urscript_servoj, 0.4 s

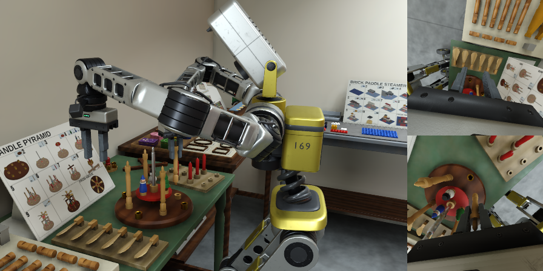R joints 112 24 -104 115 -74 78 131, 349 -47 183, 0 -1 -100, -71 -70 0, 18. L joints 133 56 -118 89 -68 99 -72, 445 341 309, 0 0 -100, 98 -18 0, 36. Torso joints 355. Base. Camera -2 1178 642, 19 -94 -29, -98 -21 2
servoj([1.9519, 0.4243, -1.8182, 2.0023, -1.2858, 1.3615, 2.2948]) # right
rq_move(214) # right
servoj([2.3228, 0.9852, -2.0650, 1.5576, -1.1829, 1.7290, -1.2544]) # left
rq_move(172) # left
set_torso([0.355])
set_base([0.000, 0.000, 0.0000])

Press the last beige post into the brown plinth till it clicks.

servoj([1.9177, 0.3617, -1.8329, 2.0090, -1.3244, 1.3179, 2.3636]) # right
rq_move(255) # right
servoj([2.3232, 0.9860, -2.0648, 1.5581, -1.1827, 1.7289, -1.2544]) # left
